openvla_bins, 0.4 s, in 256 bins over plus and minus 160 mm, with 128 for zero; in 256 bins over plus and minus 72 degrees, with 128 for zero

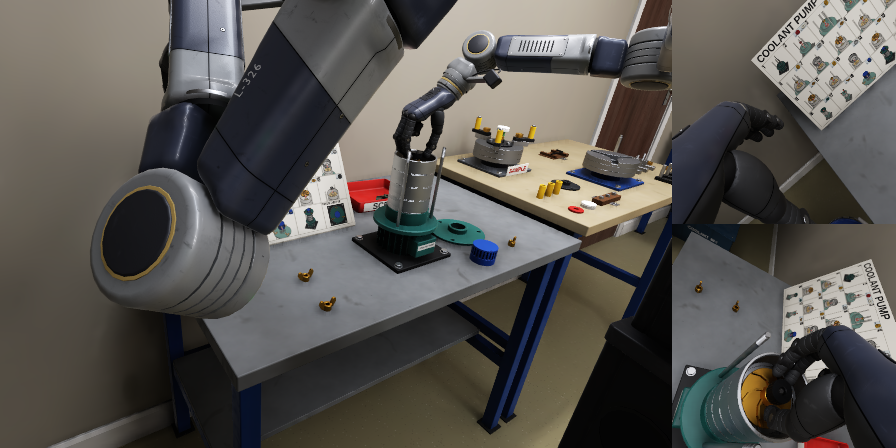R 177 -156 930, -8 90 44, -96 4 -27, 29, tips 15 25 125, 24 69 126, 6 69 125, -10 40 66, -21 39 59. L -174 -130 592, -8 90 44, 41 43 -81, 96, tips 15 12 123, 21 -106 124, 4 -106 125, -13 -107 122, -28 -104 102. Base. Camera 491, 8 -90 -43

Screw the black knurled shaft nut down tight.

127 128 128 135 52 91 77 128 128 128 128 128 128 128 128 128 128 128 128 128 128 128 128 128 128 128 128 128 255 128 128 128 128 128 128 128 128 128 128 128 128 128 128 128 128 128 128
